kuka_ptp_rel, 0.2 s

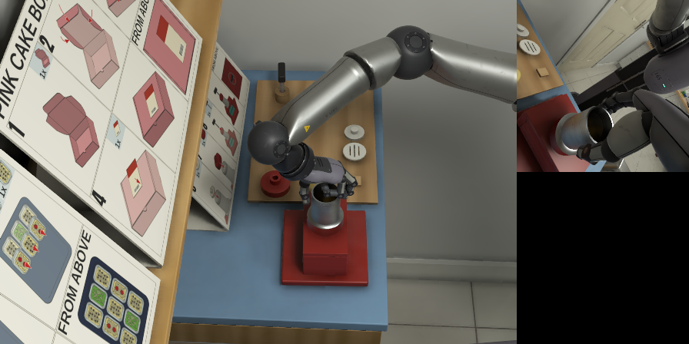R joints 109 18 65 61 134 115 32, 488 -89 169, 0 0 -100, -99 -15 0, 55, tips 12 6 105, 20 73 106, 6 73 106, -9 34 54. Torso joints 772. Base. Camera 615 860 1352, -1 -65 -76, -100 7 -4

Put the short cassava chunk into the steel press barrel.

PTP_REL {A1 3.67, A2 -1.20, A3 -6.86, A4 0.32, A5 0.75, A6 -0.28, A7 -10.49}
GRIP(54.7)
SET_torso({t1 0.9})
